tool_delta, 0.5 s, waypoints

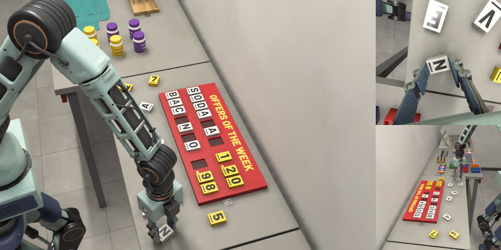R -62 976 530, 1 100 0, 72 0 70, 43. Base. Camera 1007, 0 73 68, 100 0 0

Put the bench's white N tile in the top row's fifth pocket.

R513526446500500501491 B500500500
